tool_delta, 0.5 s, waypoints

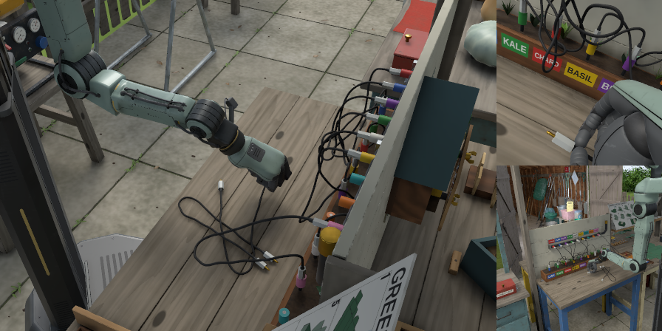R 57 933 966, 13 96 26, 91 -2 -40, 0, tips 22 44 129, 25 63 131, 8 53 82, -13 50 72. Base. Camera 980, 0 68 74, 100 0 0

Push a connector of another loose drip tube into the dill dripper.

R491502420495491493501t502514493i503487493m500501497r500500497 B500500500
